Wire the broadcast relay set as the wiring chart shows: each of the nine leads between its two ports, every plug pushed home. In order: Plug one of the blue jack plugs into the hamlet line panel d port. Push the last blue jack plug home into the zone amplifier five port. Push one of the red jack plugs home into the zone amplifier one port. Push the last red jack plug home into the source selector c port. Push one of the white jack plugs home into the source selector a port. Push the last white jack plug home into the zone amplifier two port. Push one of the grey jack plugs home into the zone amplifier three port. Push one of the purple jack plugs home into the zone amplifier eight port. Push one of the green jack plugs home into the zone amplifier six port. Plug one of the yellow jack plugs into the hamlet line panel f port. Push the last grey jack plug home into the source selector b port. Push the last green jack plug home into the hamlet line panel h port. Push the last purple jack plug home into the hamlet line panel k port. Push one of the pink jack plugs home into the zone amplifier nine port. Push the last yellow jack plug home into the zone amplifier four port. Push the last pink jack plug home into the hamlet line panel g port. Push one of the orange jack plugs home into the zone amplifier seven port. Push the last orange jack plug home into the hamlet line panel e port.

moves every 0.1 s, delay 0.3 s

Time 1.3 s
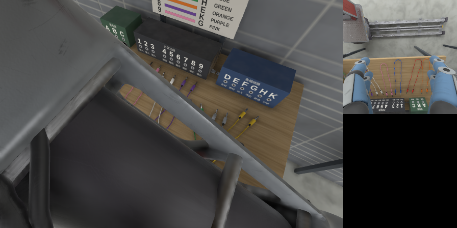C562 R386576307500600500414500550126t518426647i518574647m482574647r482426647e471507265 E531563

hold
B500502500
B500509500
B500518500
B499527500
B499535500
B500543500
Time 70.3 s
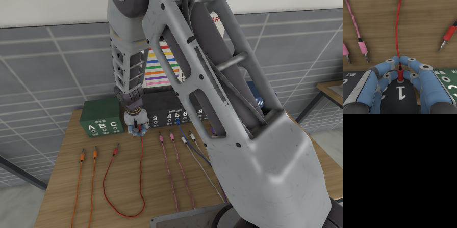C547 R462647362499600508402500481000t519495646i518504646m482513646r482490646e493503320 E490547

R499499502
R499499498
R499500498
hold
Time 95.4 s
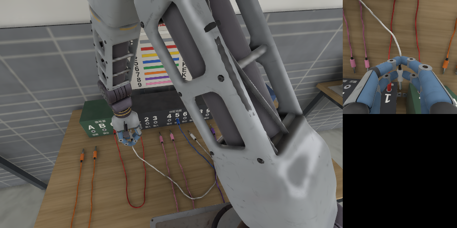C547 R455635342503600494405501470000t519497646i518506647m482511645r482489645e492495308 E490547

R445503498500505501500
R449506500500505501500
R460514503
R472520505500501500500
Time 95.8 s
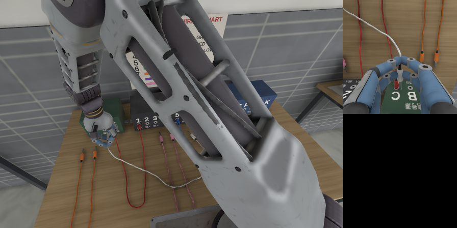C547 R431635340502600493403500477000t519497646i518506647m482511645r482489645e481502306 E490547

R482523506
R489521506
R495513505
R499505502
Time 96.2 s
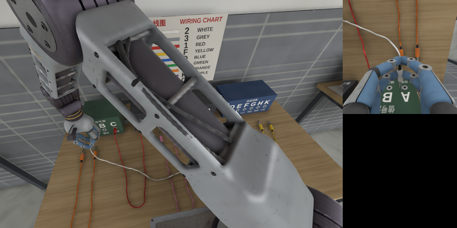C547 R414641341502600493402501481000t519497646i518506647m482511645r482489645e470514307 E490547

hold
hold
hold
R501500500503501501500
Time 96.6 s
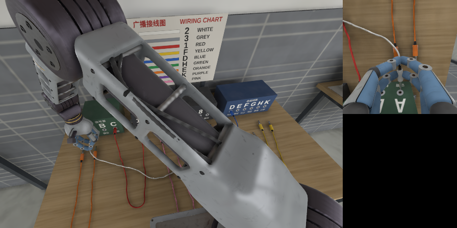C547 R411647343502600493402500481000t519497646i518506647m482511645r482489645e467520309 E490547

R501501500504501502500
R500500502503500501500
R499500505
R499500507
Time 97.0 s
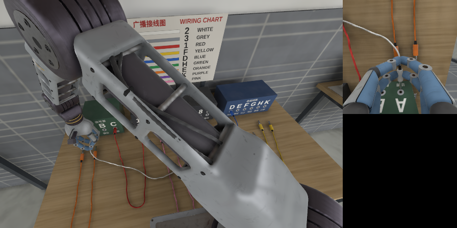C547 R411647343501600496402500482000t519497646i518506647m482511645r482489645e467519308 E490547

R498500510
R498499512
R498499514
R497499515
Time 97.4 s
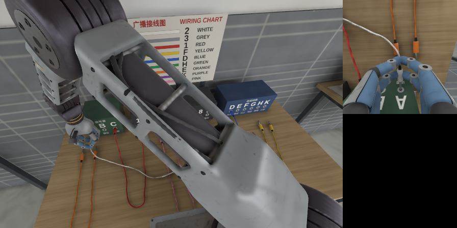C547 R411647346500600497402500482000t519497646i518506647m482511645r482489645e468519308 E490547

R496499517
R497499515
R497498514
R498499509
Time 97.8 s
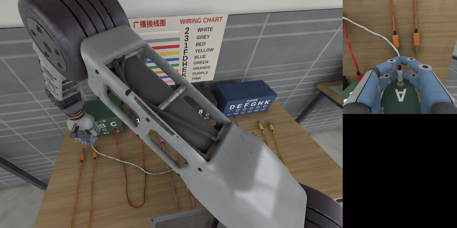C547 R410647351501600497402500482000t519497646i518506647m482511645r482489646e468521311 E490547

hold
R499499502
R500499498
R500500498
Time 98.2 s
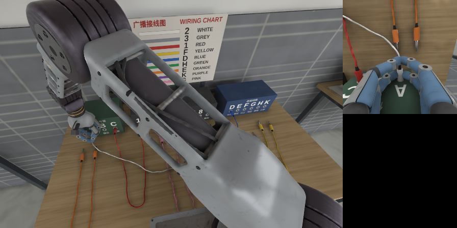C547 R409647353501600496402500482000t519497646i518506647m482511645r482489646e468523313 E490547

hold
hold
hold
hold
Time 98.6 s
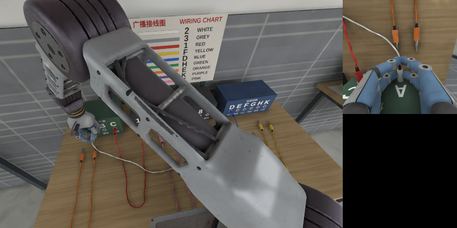C547 R409647353500600497402500482000t519497646i518506647m482511645r482489646e468523312 E490547

R500499499t500526482i500460469m500463476r500538475
Rt500511492i500478485m500478489r500522488
R500498499t500492499i500502497m500499499r500501499
R501496498t500486501i500512499m500506501r500493501
R505488496t500485501i500513500m500507501r500493500
R512479495t500494502i500506502m500502502r500498501
R526477496t500498501i500504501m500502501r500498501
R540481497499499500500t500497500i500505500m500504500r500496500
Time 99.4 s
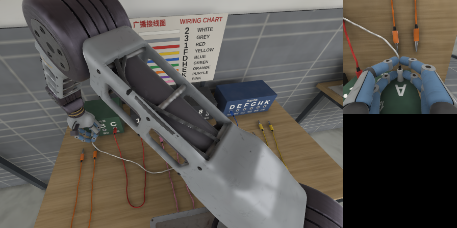C547 R410646352500600497402500482007t519488646i518510645m482514646r482486646e468522312 E490547

R549489499499498500500t500493500i500508500m500507500r500493500
R553497501m500507500
R554501501500498499500
R554501502i500502500r500498500
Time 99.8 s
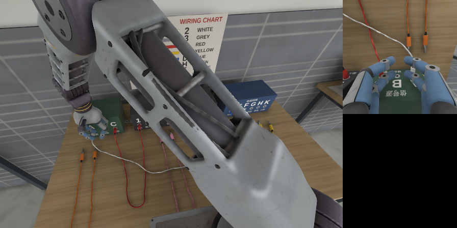C547 R422637351500600497402499481021t519481647i518518646m482518647r482482647e475511310 E490547

R554500502499498499500
R554500502
R553500502500499500500
R553501502500498500500
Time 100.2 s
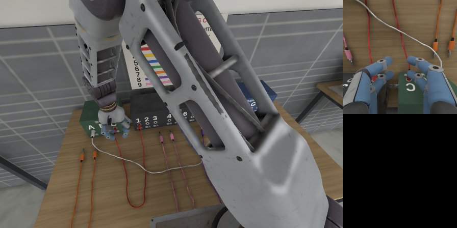C547 R446637351500600497402499479031t519476647i518523647m482524647r482476647e487501311 E490547

R553500502
R553500502500499499500
R554500501500498499500
R554501502499498499500
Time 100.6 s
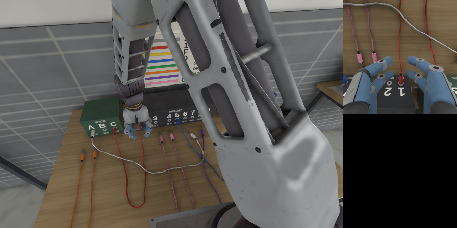C547 R468637352500600496403499476032t519476647i518524647m482524647r482476647e498495314 E490547

R554501502
R553501502500499499500
R553500502500498499500
R553501502500498499500
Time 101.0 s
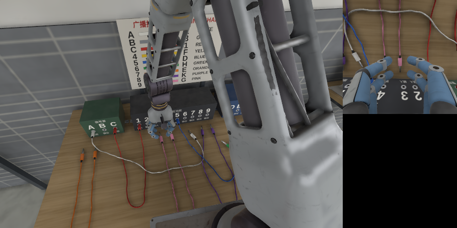C547 R492637353500600495403499474032t519476647i518524647m482524647r482476647e511491316 E490547

R551505502500498499500
R547510501
R535515501
R522516500
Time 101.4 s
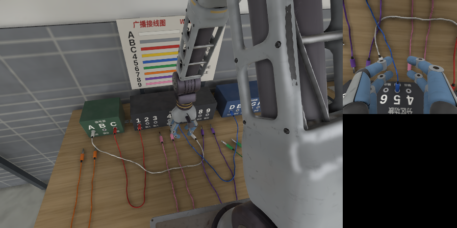C547 R514637354500600495404499472032t519476647i518524647m482524647r482476647e524489319 E490547

R510511500
hold
hold
hold
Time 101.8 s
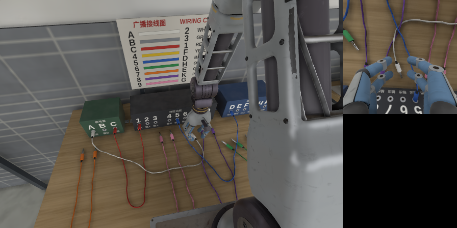C547 R527643354501600495404499471032t519476647i518524647m482524647r482476647e532491324 E490547

R500502502500496500500t500504500i500496500m500495500r500504500
R501503503500492500500t500504499i500495499m500494499r500505499
R502505504500489500500t500514495i500482494m500481493r500519494
R502506504500486500500t500502500i500499500m500498500r500502500
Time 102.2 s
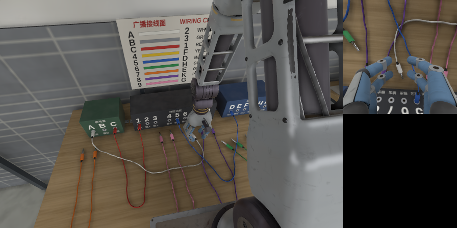C547 R528644354501600495405500470032t519476647i518524647m482524647r482476647e532492325 E490547

R502507504500486500500t500505499i500493498m500492498r500507498
R502508503500487499500t500495502i500506503m500507503r500493503
R501514503500492499500t500497501i500504502
R501521502
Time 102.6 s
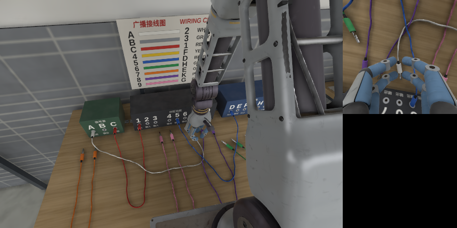C547 R528646356502600495411500454013t519485645i518514644m482513644r482487645e532494327 E490547

R501522501
R500519501
R500511500
hold
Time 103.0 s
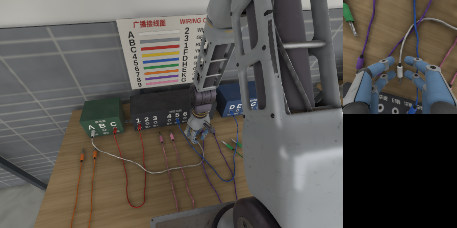C547 R529653357503600495416500445021t519481646i518518647m482518646r482482647e532498332 E490547

R500504499499500500500t500503500i500496500m500498501r500502501
Rt500505500i500495500m500497501r500503501
Ri500495500
Rt500505500i500495500m500496500r500504500
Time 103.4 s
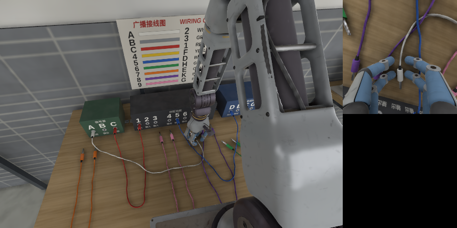C547 R529656357503600496416500445022t519481646i518519647m482518646r482482646e531502335 E490547

Rt500505500i500495500m500495500r500505500
Ri500495500
Rt500505500i500494500m500496500
R500505499t500505500i500494499m500496500r500504500
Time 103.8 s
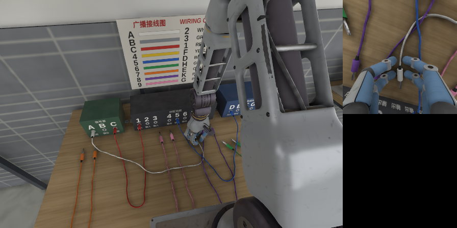C547 R529656357503600496416500445010t519487646i518513647m482517646r482483646e531502335 E490547

Ri500494499m500496500r500505500
Rt500505500i500494499
Rt500506500m500501501
Ri500493499r500499500
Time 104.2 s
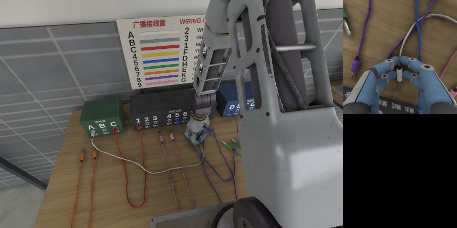C547 R529656357503600496416500446000t519492647i518508647m482513646r482484646e531502335 E490547

Rt500508496i500489495m500492497r500508497
Rt500520489i500471484m500474488r500526488
R500505499t500530480i500458469m500461475r500540476
Rt500533477i500455465m500458471r500542472
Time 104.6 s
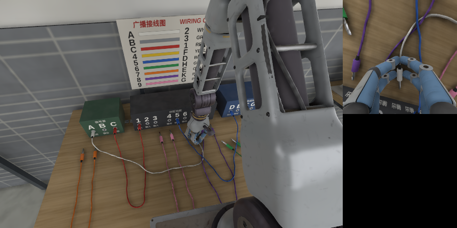C547 R529656357503600496416500446000t519494648i518508648m482513646r482485646e531502335 E490547

R499497499
R498485499
R495468499
R491454499
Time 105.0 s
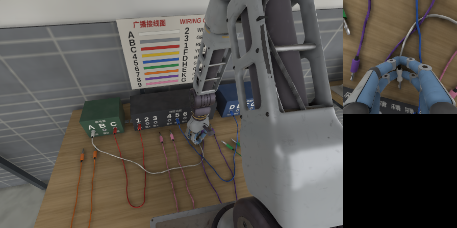C547 R529656357503600496416500445000t518497647i518505647m482510645r482488645e531502335 E490547

R480456498500503500500
R464470497500507500500
R451485496499511500500
R446494495499512500500
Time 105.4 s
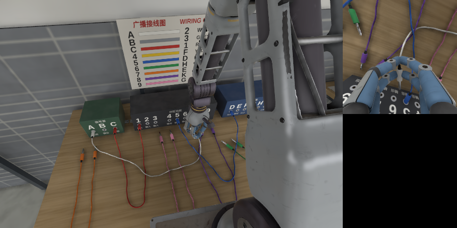C547 R526641357503600496416500446000t519496647i518505647m482510645r482487645e531493326 E490547

R445499495499513500500
R445500495499513501500
R446501495500513501500
R447504496500513500500
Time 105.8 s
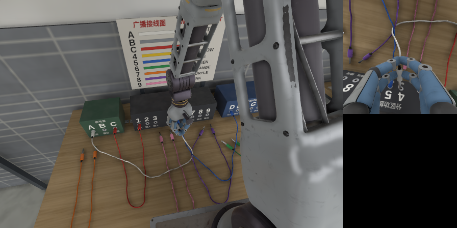C547 R505635355503600495408501460000t519496647i518505647m482510645r482488645e521488318 E490547

R454511499500510500500
R466518503500506501500
R478522505
R486523506
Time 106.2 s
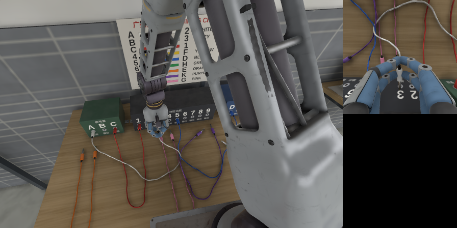C547 R482637353502600494403501478000t519496647i518505647m482510645r482488645e508491316 E490547

R493518505
R497509503
hold
hold
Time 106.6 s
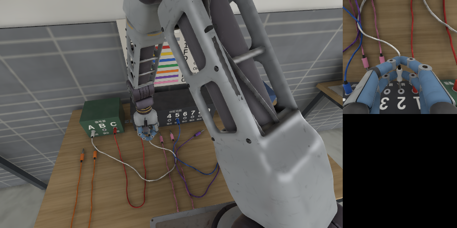C547 R474646355502600494402500481000t519496647i518505647m482510645r482488645e500499320 E490547

hold
hold
R500499501499500500500
R500499502498500500500
R499499504
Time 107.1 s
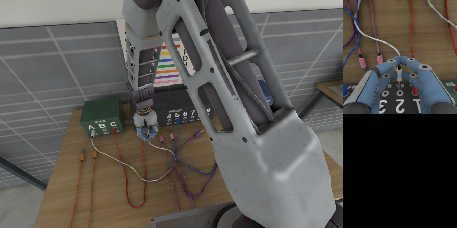C547 R473647355501600494402500481000t519496647i518505647m482510645r482488645e499501321 E490547

R499500506
R499500508
R499500510
R498499511
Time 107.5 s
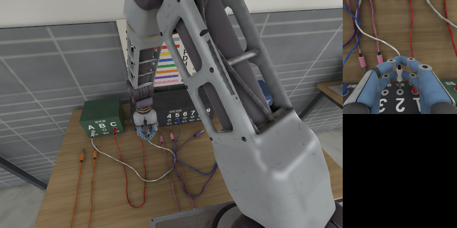C547 R473646356501600492402500481000t519496647i518505647m482510645r482488645e499502322 E490547

R497499513501500500500
R497500515504500501500
R497500517506500501500
R497500515505500501500
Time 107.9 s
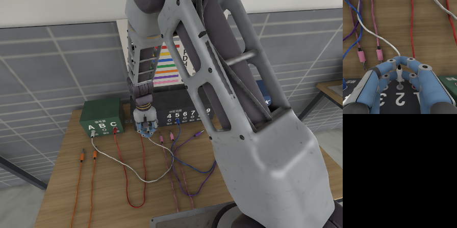C547 R472646361501600492402500481000t519496647i518505647m482510645r482488645e499503324 E490547

R496499514
R498499509
hold
R499499503
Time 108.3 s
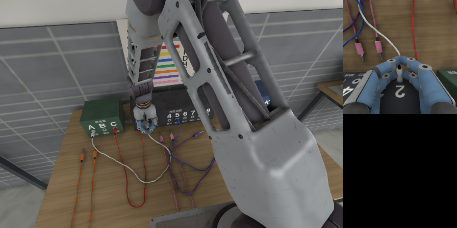C547 R471647365501600497402500481000t519496647i518505647m482510645r482488645e499504325 E490547

R500499498
hold
R500500499
R500500499
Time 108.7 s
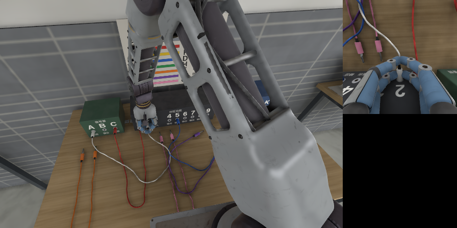C547 R471647365500600497402500481000t519496647i518505647m482510645r482488645e499504325 E490547

hold
Rt500530479i500457466m500460472
R500499499t500521486i500467477m500469481r500532482
Rt500502496i500491493m500490495r500512495
R500498499t500488500i500510499m500506501r500496501
R501496499t500486500i500514500m500508501r500494501
R505487496t500485501m500508501r500494501
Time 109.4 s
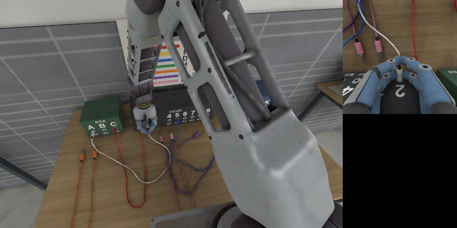C547 R471647365500600498402500481000t519496647i518505647m482510646r482488646e499503324 E490547

R512479493t500497501i500504501m500502501r500499501
R528477490t500499500i500502500m500502500r500499500
R542483490t500498500i500504500m500503500r500496500
R551490491t500494500i500507500m500506500r500493500
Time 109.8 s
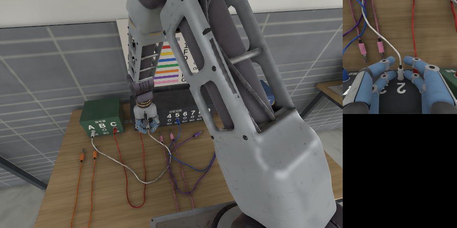C547 R473643364500600498402500481021t519481646i518517647m482518647r482482647e500501323 E490547

R554497493r500494500
R555500493499500499500i500504500m500504500
R555501492
R555500493499499499500
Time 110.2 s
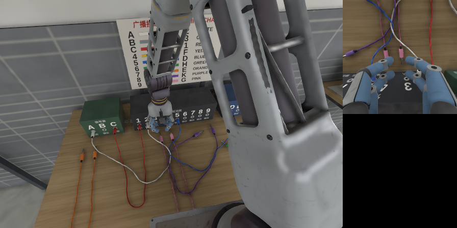C547 R491637360500600498402499481027t519478647i518521647m482521647r482478647e511492319 E490547

R555500493
R555500493
R555500492499500500500
R555500493
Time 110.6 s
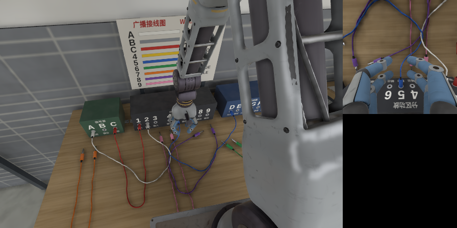C547 R515637357500600497402500480032t519476647i518524647m482524647r482476647e524489319 E490547

R555500493499500499500
R555500493
R555500493
R555500493
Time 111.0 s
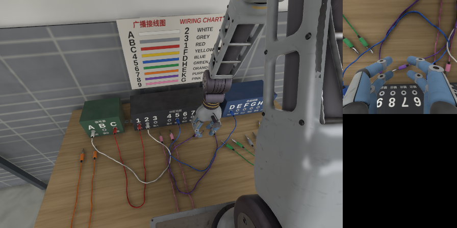C547 R538637354499600496402499480032t519476647i518524647m482524647r482476647e539487319 E490547

R555500493499499499500
R555500493
R555501493
R553505493
